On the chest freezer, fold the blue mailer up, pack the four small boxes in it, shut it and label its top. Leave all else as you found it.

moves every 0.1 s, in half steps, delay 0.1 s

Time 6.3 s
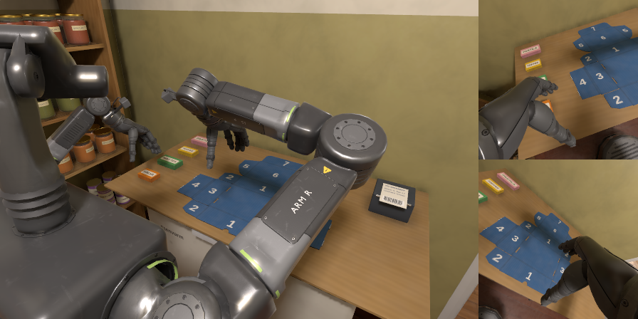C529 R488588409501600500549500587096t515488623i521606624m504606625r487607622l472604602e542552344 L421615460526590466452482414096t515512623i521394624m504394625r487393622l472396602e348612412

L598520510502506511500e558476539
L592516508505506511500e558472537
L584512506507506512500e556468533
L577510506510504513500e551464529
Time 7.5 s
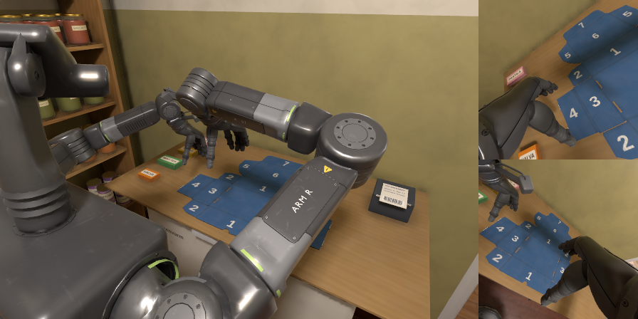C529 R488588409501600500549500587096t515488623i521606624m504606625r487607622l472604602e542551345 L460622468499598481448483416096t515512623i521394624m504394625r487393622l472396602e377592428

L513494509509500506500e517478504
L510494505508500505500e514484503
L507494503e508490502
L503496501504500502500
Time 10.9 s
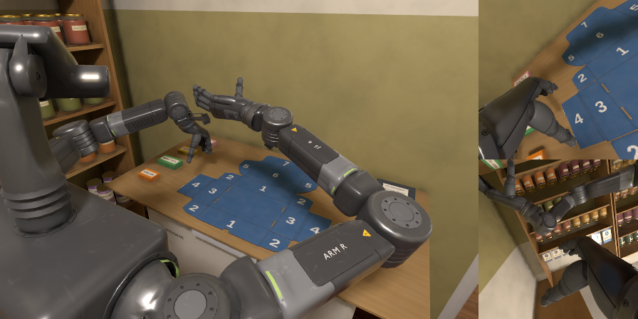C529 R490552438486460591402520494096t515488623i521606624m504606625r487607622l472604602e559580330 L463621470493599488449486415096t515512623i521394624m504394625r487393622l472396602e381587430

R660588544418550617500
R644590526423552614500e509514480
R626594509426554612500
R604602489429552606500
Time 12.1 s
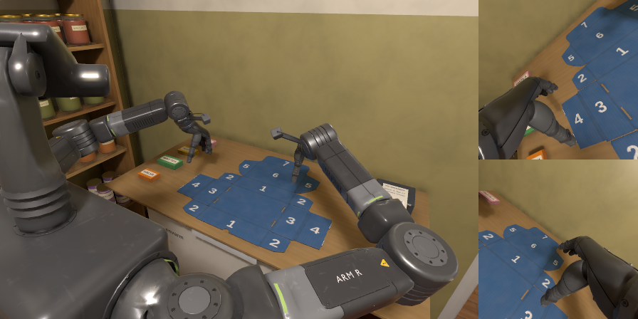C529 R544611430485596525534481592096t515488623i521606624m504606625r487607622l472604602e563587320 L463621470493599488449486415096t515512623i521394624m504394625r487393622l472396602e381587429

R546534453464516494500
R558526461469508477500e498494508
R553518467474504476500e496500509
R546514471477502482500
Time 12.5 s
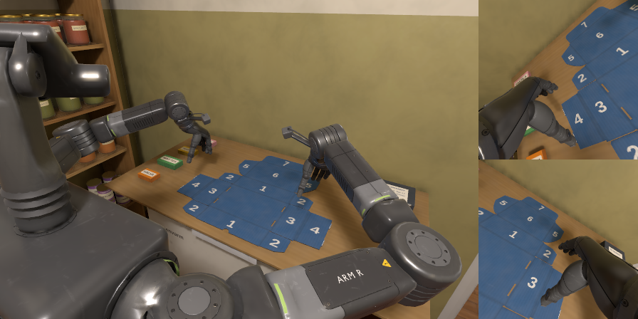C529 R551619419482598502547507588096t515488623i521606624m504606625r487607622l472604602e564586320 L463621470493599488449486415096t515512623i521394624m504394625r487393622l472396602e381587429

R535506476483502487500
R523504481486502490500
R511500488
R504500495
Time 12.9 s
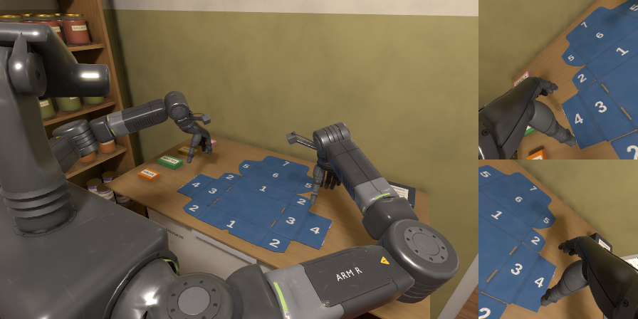C529 R559621413491599489550514585096t515488623i521606624m504606625r487607622l472604602e563585320 L463621470493599488449486415096t515512623i521394624m504394625r487393622l472396602e381587429

R501498497
hold
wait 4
R498496497
hold
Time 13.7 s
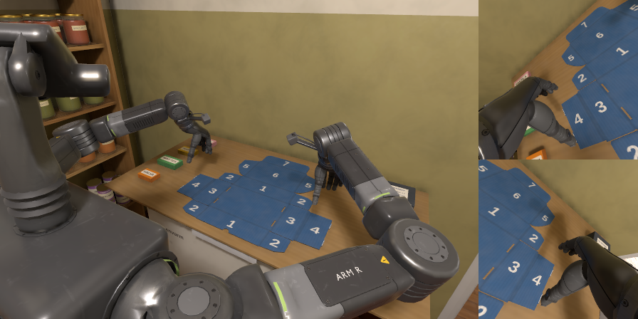C529 R560621413493599488550514585096t515488623i521606624m504606625r487607622l472604602e563585320 L463621470493599488449486415096t515512623i521394624m504394625r487393622l472396602e381587429

hold
hold
R498512501 L500514500
R499530503499500498500 L500530504
R501554506 L501554506
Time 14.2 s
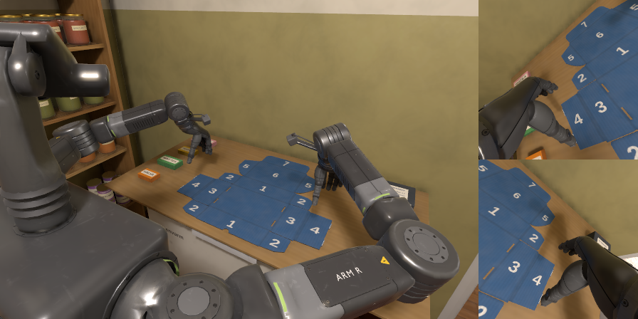C529 R560623413493599488550514585096t515488623i521606624m504606625r487607622l472604602e563585320 L463623470493599488449486415096t515512623i521394624m504394625r487393622l472396602e381587429

R501566509500502500500 L502564511
R500564507500502500500 L503564508499500498500
R499548506 L501546506
R499524503 L499524503
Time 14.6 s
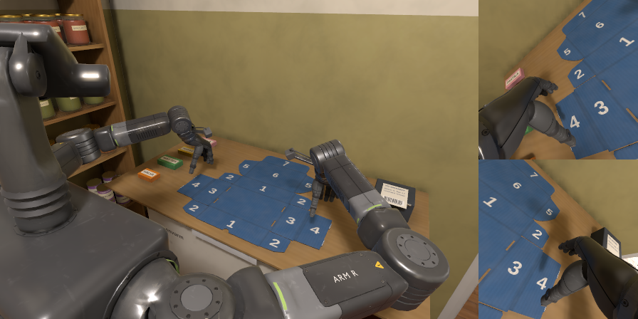C529 R560635415493599488551514585096t515488623i521606624m504606625r487607622l472604602e563590321 L464635472493599488449486415096t515512623i521394624m504394625r487393622l472396602e381593429

R499508498
hold
hold
hold
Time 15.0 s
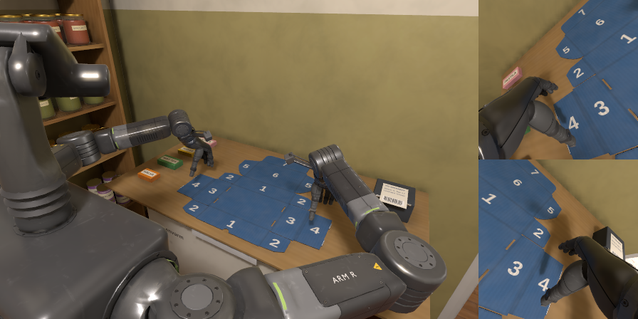C529 R560637415493599488551514585096t515488623i521606624m504606625r487607622l472604602e562592321 L464637473493599488449486415096t515512623i521394624m504394625r487393622l472396602e381594429

hold
L498496497
L498494497
hold
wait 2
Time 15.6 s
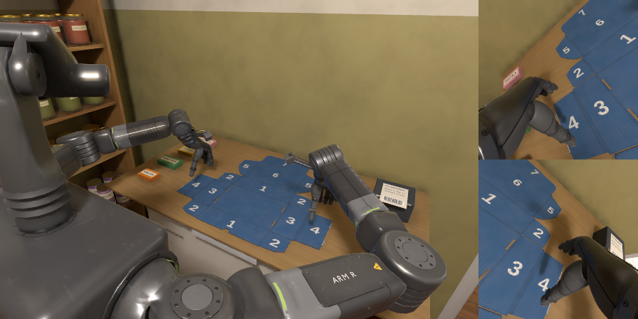C529 R560637415493599488551514585096t515488623i521606624m504606625r487607622l472604602e562592321 L464637472493599488449486415096t515512623i521394624m504394625r487393622l472396602e381594429

R499510498 L499510498
R499524498 L499524498
R499540498 L498540497
R499544498 L498544497
R498538497 L497538495
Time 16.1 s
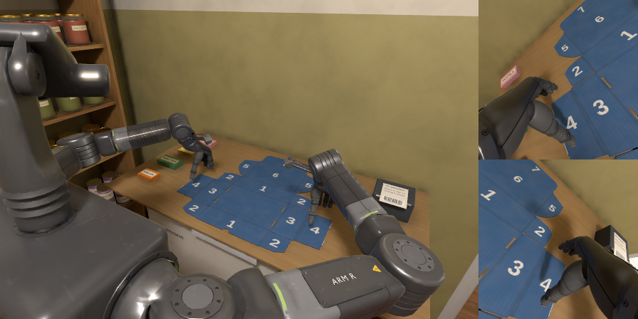C529 R560641415493599488551514585096t515488623i521606624m504606625r487607622l472604602e562594321 L464641472493599488449486415096t515512623i521394624m504394625r487393622l472396602e381596428

R497526495 L496526493
R497510495 L497512495
hold
hold
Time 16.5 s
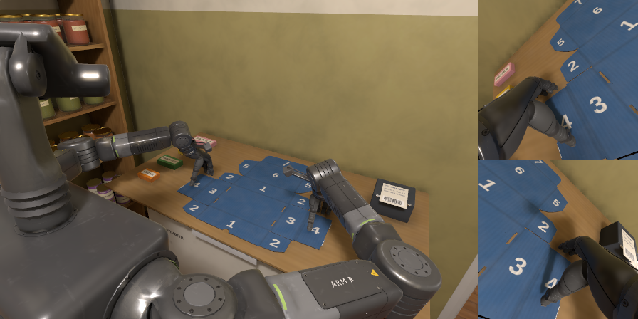C529 R560647415493599488551514585096t515488623i521606624m504607625r487607622l472604602e562597321 L464647472493599488449486415096t515512623i521394624m504394625r487393622l472396602e380599428

hold
R499504498 L499502498
R499506498 L499506498
hold
R499506498
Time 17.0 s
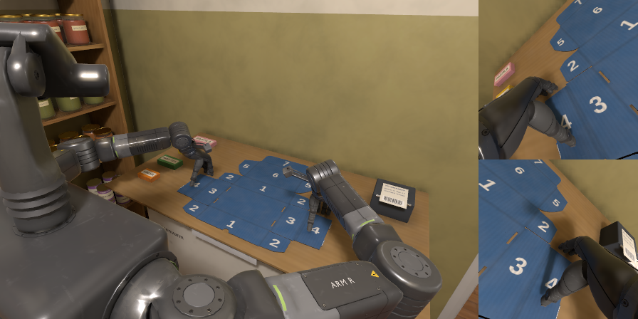C529 R560647415493599488551513585096t515488623i521606624m504606625r487607622l472604602e562597320 L464647472494599488449487415096t515512623i521394624m504394625r487393622l472396602e380599428

hold
hold
hold
R495504489 L494504490
R489504479 L488504481m500499501e486494500
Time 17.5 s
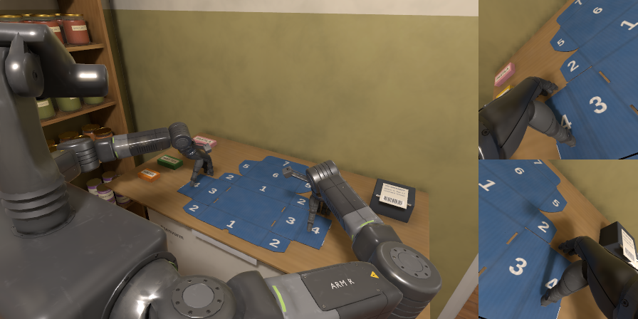C529 R560648415494599489551513585096t515488623i521606624m504606625r487607622l472604602e562597320 L464647472494599489449487415096t515512623i521394624m504394625r487393622l472396602e380599428

R483504468 L481504469
R476502458 L476502458
R469502446m500495502e513494464 L468502445m500505501
R464502438m500494502 L462504436497498502500m500506501
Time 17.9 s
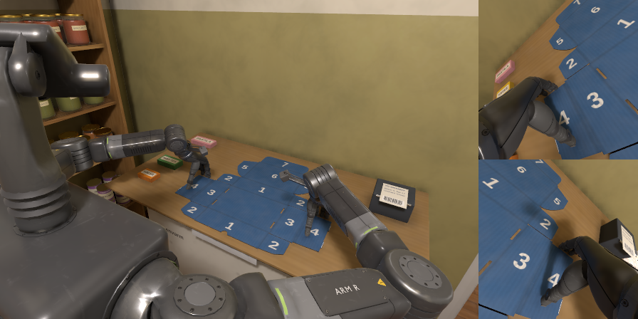C529 R557648409494599489551512585096t515488623i521606624m504610624r487607622l472604602e563597316 L460647466494599489449488415096t515512623i521394624m504389625r487393622l472396602e376599427

R460502433m500494502 L460504433m500507501
R459504431m500494502 L459502431
R459504431m500494501 L459502431m500507501
R459504431m500494501 L459502431
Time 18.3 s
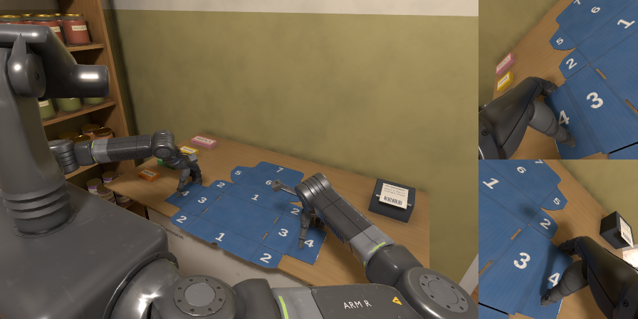C529 R550648397494599490551512585096t515488623i521606624m504608625r487607622l472604602e566596307 L453647454494599489450488414096t515512623i521394624m504392625r487393622l472396602e366599425

R459504431 L461504430m500505501
R461504434 L461502434e463494486
R468504445m500495501 L468502445m500504502e469492489
R477502460 L477502460e479492492
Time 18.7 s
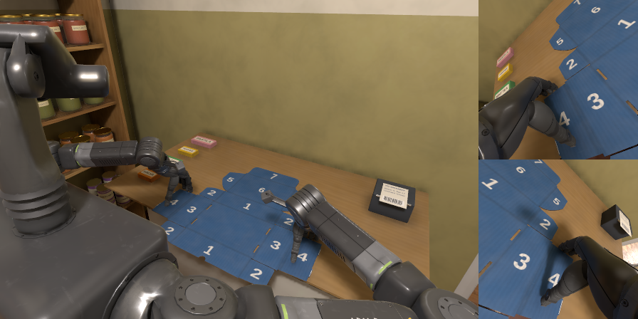C529 R542648385494599490551512585096t515488623i521606624m504607625r487607622l472604602e567596298 L446647442494599489450488414096t515512623i521394624m504394625r487393622l472396602e358599422

R489498483 L491498482
R499488498 L499488498m500504501
R501464502 L501464502
R498442497m500501500e504472502 L498442497m500500499
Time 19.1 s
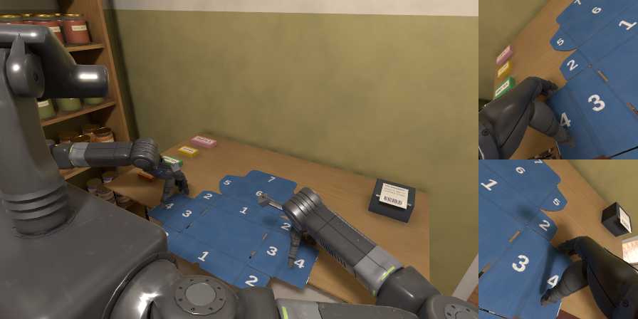C529 R541646382493599488551514585096t515488623i521606624m504602626r487607622l472604602e567596295 L444646439493599488450486415096t515512623i521394624m504397627r487393622l472396602e355598421

R495452492m500504499 L495452492m500497499
R496476493
hold
R500498500 L500498500m500499500
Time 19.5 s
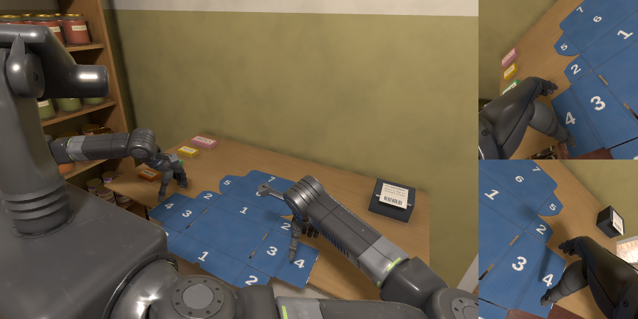C529 R540639381493599488551514585096t515488623i521606624m504606625r487607622l472604602e568592295 L444639438493599488450486415096t515512623i521394624m504395626r487393622l472396602e355595422

hold
hold
R508500502503486501500 L512498485502500499500t500497501i500503501m500502500r500503500l500502501
R519502507507472500500 L529498470t500492501i500508501m500508499r500509500l500506503
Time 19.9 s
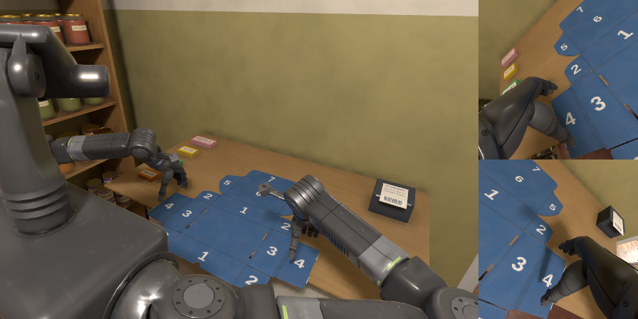C529 R540639381493599488550514585096t515488623i521606624m504606625r487607622l472604602e568592295 L444639438493599488450486415096t515512623i521394624m504394626r487393622l472396602e355595422

R533506512514456503500 L547498451503500498500t500489501i500511501m500511500r500512500l500508504
R546508516517444504500 L562496440506500499500t500488501i500513500m500512500r500512500
R551508518518438506500 L569494433505500497500t500488500i500511500m500512500r500512500l501504502
R550508520518436506500 L571494432505500497500t500496500i500501500m500501500r500505500l501506502e586510521
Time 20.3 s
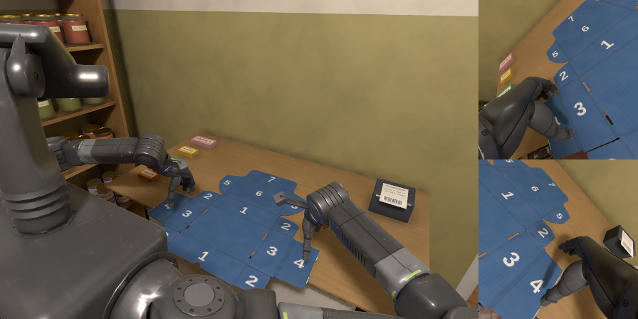C529 R547641384494600494521507598096t515488623i521606624m504606625r487607622l472604602e568592289 L454639429495599490450489414077t515500625i521408625m504407625r488407622l472404606e364597425

R550508520519434504500 L569496433505500497500t500484500i500506501m500504500r500505500l500508503e591508517
R550508520519434504500 L567498434505500497500t500498500i500503500m500504500e599506511
R550508520519434504500 L569496433505500497500t500493500m500503500l500503501
R549510521519434504500 L566496433507500496500t501483498i500510499m500507499
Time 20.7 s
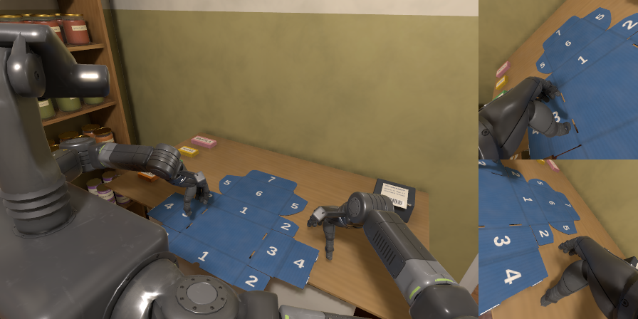C529 R557643389491600502477496597096t515488623i521606624m504606625r487607622l472604602e567593287 L468638416497600494450493414061t515489625i521414626m504413625r488413622l472411609e381599428

R549508521521434503500 L564498436t500500499i500499500m500501500
R549508521521434503500 L559504440505500497500t500506500i500498500m500501500
R546508521519436504500 L542518457
R543508520517440504500 L520532476
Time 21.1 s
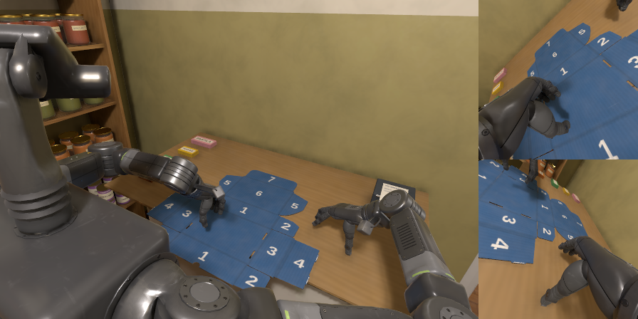C529 R566645393485599509443484581096t515488623i521606624m504606625r487607622l472604602e566600298 L479639405498600497450497414055t515486624i521416626m504415625r488413622l472412609e401601427

R537506517515448502500 L505540492
R527504514512460500500 L498534497
R516502507507476500500 L497522499
R507500500502490499500
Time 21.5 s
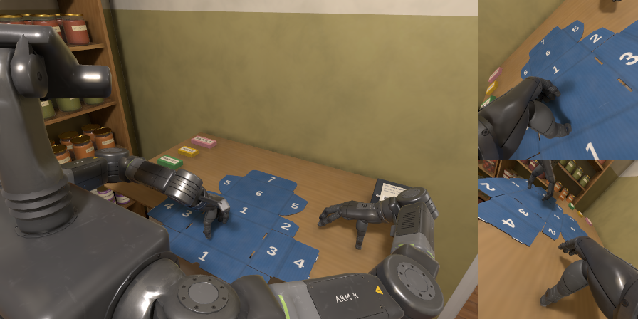C529 R574646397478597513418474551096t516488623i521606624m504606625r487607622l472604602e562602318 L482646402499600498450497414062t515491625i521414626m504415625r488414622l473412609e404606425

L499500498
hold
Rt498499500
hold
hold
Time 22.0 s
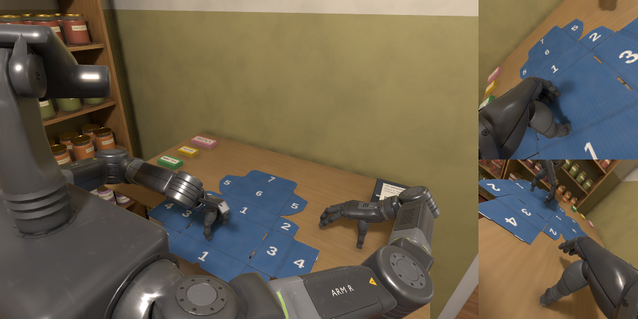C529 R574646397478597513417475549096t516489623i521606624m504606625r487607622l472604602e561601322 L482647402499600498450497414062t515491625i521414626m504415625r488414622l473412609e404606425

Rt498499499 L498498501
L497498502
hold
Rt499499500
hold
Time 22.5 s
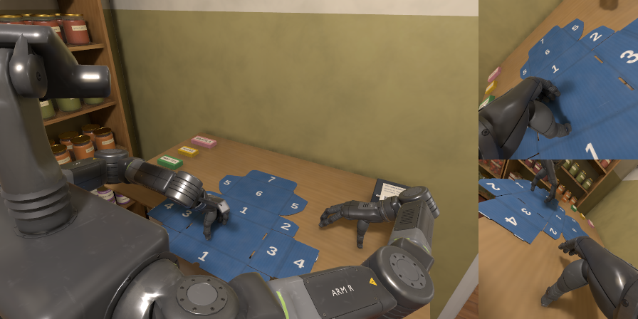C529 R575647397478597513417475549096t515488623i521606624m504606625r487607622l472604602e561601322 L482647403499600498450497414062t515491625i521414626m504415625r488414622l473412609e404606425

hold
Rt503501500i500501500
Rt526517503i501510496m500506499r500502499
Rt554546494i503520490m500520496r499511496l498503498
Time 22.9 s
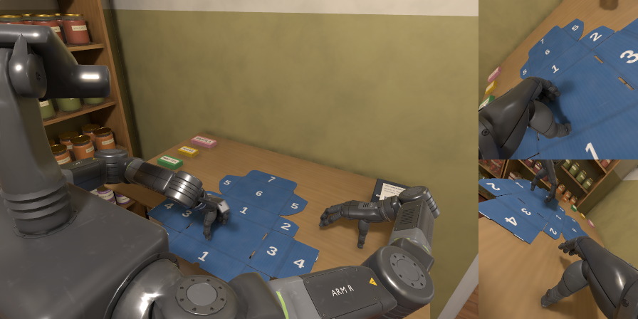C529 R575646397478597513417475550096t515488623i521606624m504606625r487607622l472604602e561601322 L482647402499600498450497414062t515491625i521414626m504415625r488414622l473412609e404606425

Rt559577475i505533477m500537486r497525488l495507495
Rt530591456i505529476m500534484r496529483l491514489
Rt490576457i503518483m501525482r497520487l490516485
Rm501513488r498510492l493512488
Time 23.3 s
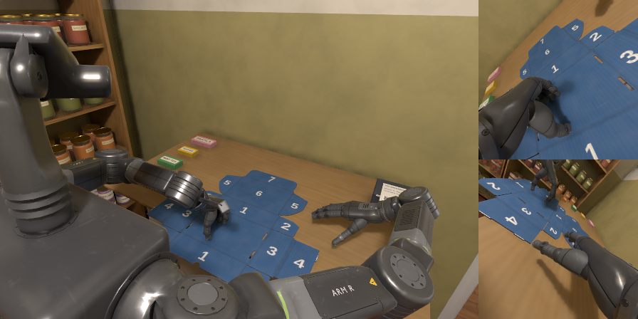C529 R575647397478597513417475550054t580573592i526639601m504644611r484634608l466613596e561601322 L482647402499600498450497414062t515491625i521414626m504415625r488414622l473412609e404606425

Rr499508492l497505494
R497496499t492506497m500503497l498503496
R496506500l499504495 L499500498
R489526505 L499506498e501494502
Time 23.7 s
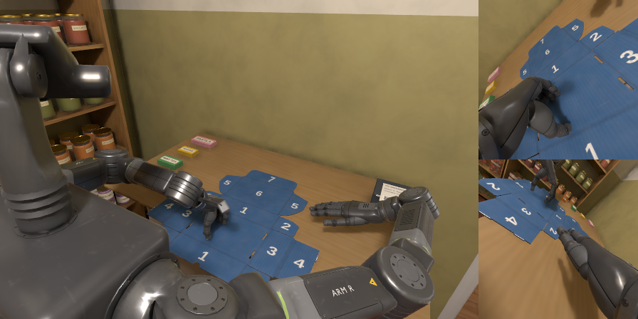C529 R575647397478597513417475550030t557603575i527643597m505653602r483644599l461619590e561601322 L482647402499600498450497414062t515491625i521414626m504415625r488414622l473412609e404606425

R483548506t501500499 L499512498
R481560507 L497514499
R484554505t500500499 L496512498503500498500
R489530502 L494510494510500494500
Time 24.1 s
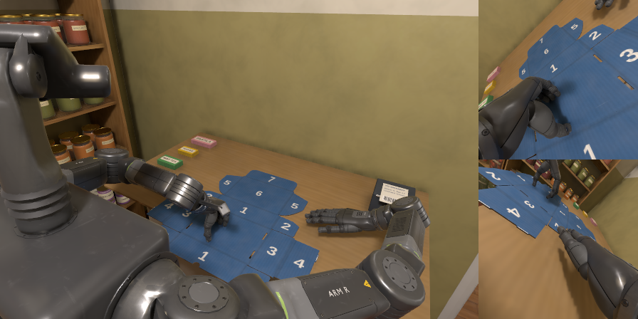C529 R572656398478597513417475549030t557603574i527643597m505654602r483644598l461621588e559605323 L483648402499600498450498414061t515491625i521415625m504415625r488414622l473412609e404606425

R496508500 L493508493515500490500
L493506493520500490500
L493506493521500489500t500501500m500499501
L493506493521500489500
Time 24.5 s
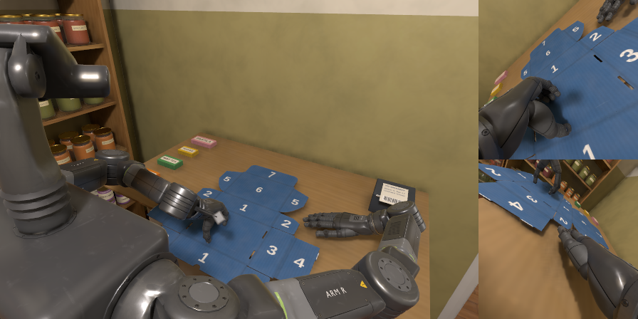C529 R572659398478597513417475550030t556604574i527643597m505654602r483644598l461621588e558607324 L482648402505600507450509414062t515491624i521414626m504415625r488414622l473412609e404607425

R490498504 L494508494517500489500
R472498515e503500493 L495508496510500494500m500498500
R455500523e504502491
R447500528
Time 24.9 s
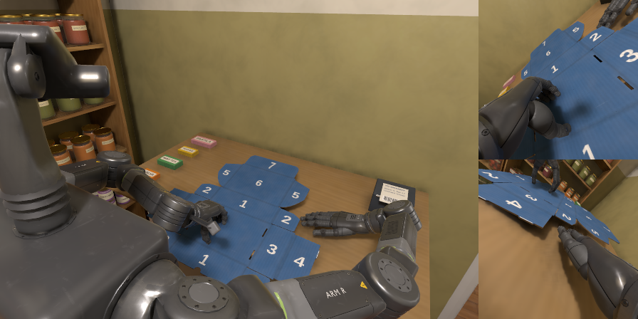C529 R568659400478597513417475549030t556604574i527643597m505654602r483644598l461621588e558607324 L482648401512598518451522416062t515491624i521414626m504415625r488414622l473412609e405608424

R447500528 Lt501502500m501498501
R446498531
R446496531
R446496531i500501499
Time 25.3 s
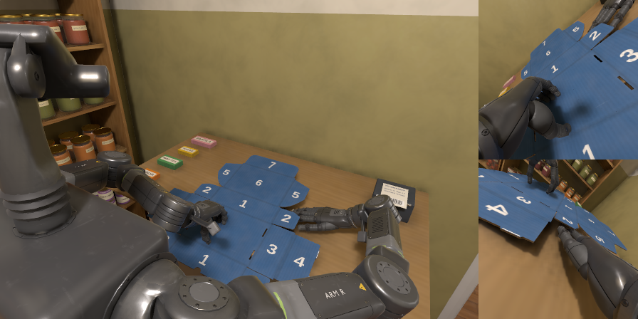C529 R560660405478597513417475550030t556604574i527643597m505654602r483644598l461621588e558608323 L482648401512598519451522416062t515491624i521414626m504415625r488414622l473412609e405608424

R447498528
R447498528
R455498526 L497510499498500504500
R472496515i500500499 L498512501490502506500m500497501
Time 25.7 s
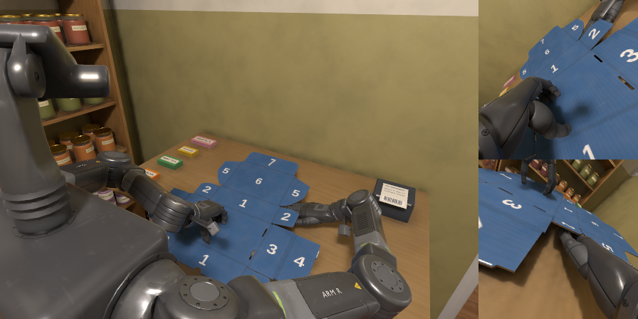C529 R549660412478597513417475550030t556604574i527644597m505653602r483644598l461621588e557610325 L482648401512597519451522416062t515492624i521414626m504415625r488414622l473412609e405608424

L499514503483502511500
Ri500501499 L500516504477500512500t500502500
R496488500503498498500i501502498 L500518504476500515500i501501500
R497476502512494493500e512488485 L500522504475500516500t499500500
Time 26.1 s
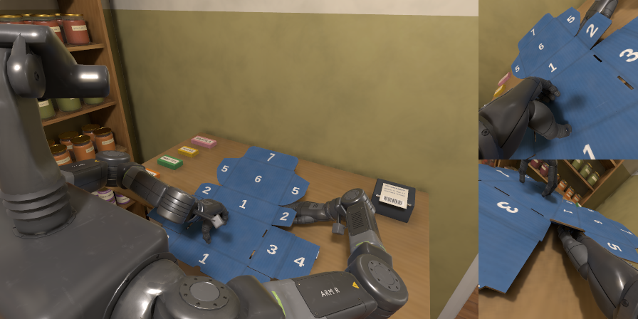C529 R547660413478597513417475550029t556603574i526642598m505653602r483644598l461621588e556610326 L482648402507599510450512414063t515493624i520414625m504415625r488414622l473412609e404608424

R496464500521490489500i502502497e517484475 L499524503478502514500t500499500m501496501e494498501
R492456495523490488500 L497524499483502511500
R489454490521494489500l500499500 Lm501494502
R486456485520496490500i502505494 Li501499501
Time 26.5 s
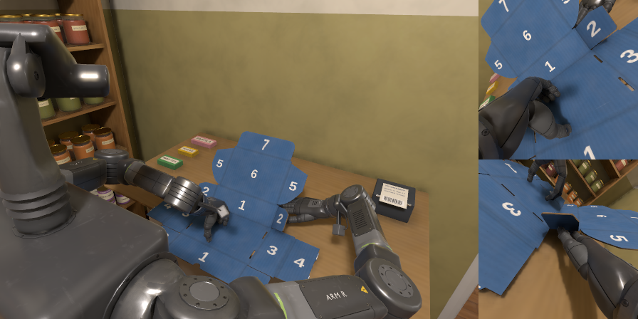C529 R547655413485596523413477543029t556603575i526640601m505654602r483644598l461621588e558608322 L483649403501600501450501413062t515492624i520416625m504415624r488414622l473412609e404606425

R481460481520494490500t498502498i502505494
R481464477520494490500i502505494l499504495 Li501498501
R481472477518494491500t500502498 Li502497500
Rt500501499i502504495l499504495 Lt500499500
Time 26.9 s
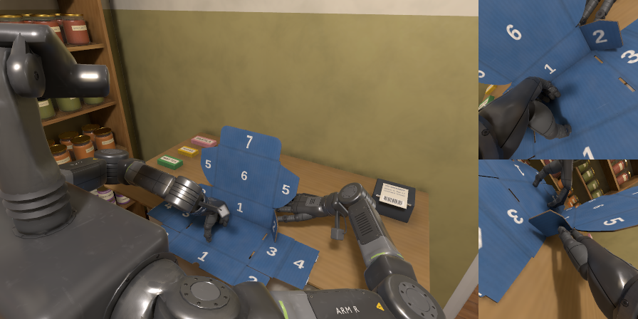C529 R544649410492593535410478537030t555604574i526643597m505654602r483644598l461619590e562607313 L483649403501600500450501414063t515493624i520416626m505413625r488414622l473412609e404606425

Rt500501499i502503496
Rt500500499 Li501497500m500499502
hold
R497496499500500500500i501501499 Lt501499501
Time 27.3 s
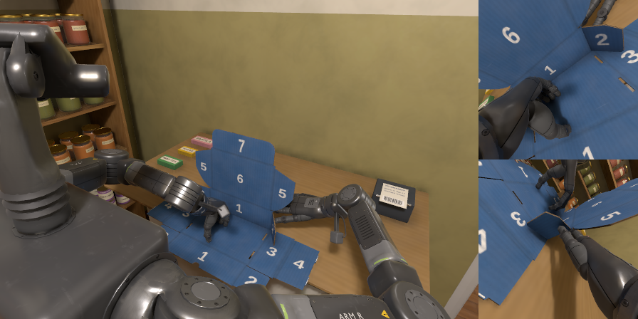C529 R543648409493592537409478536030t556604574i527645594m505654602r483644598l461620588e563607309 L483649402501600500450501414064t515493624i522415625m504413625r488414622l473412609e404606425

R504506510492502505500t499501500 Lt501498501i500498500m500499502
R512520523481504512500t500501500i501500500 Lm500500502
R515534528475506516500 Lt501497500i499501500m500500501
R513538525475506516500t500500501 Lt501493500i499504500m500502500
